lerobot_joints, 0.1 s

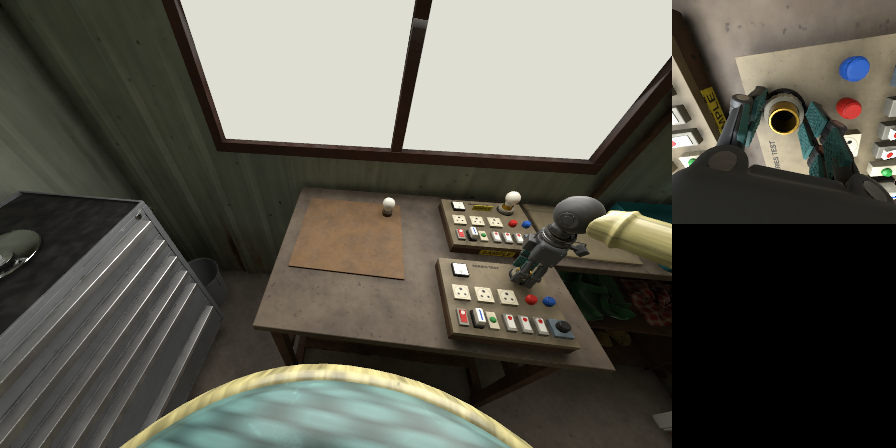R joints 108 74 59 112 90 75 149, 637 -458 72, 0 1 -100, -93 37 0, 54. Torso joints 640. Base. Camera 131 13 691, 70 12 -71, 17 -99 0
{"j1.pos": 107.9, "j2.pos": 73.6, "j3.pos": 59.2, "j4.pos": 112.2, "j5.pos": 89.5, "j6.pos": 75.2, "j7.pos": 149.0, "grip.pos": 48, "t1.pos": 640.0, "forward.pos": 0.0, "left.pos": 0.0, "turn_left.pos": 0.0}

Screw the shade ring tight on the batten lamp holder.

{"j1.pos": 107.9, "j2.pos": 73.6, "j3.pos": 59.3, "j4.pos": 112.2, "j5.pos": 89.6, "j6.pos": 75.3, "j7.pos": 149.7, "grip.pos": 52, "t1.pos": 640.0, "forward.pos": 0.0, "left.pos": 0.0, "turn_left.pos": 0.0}
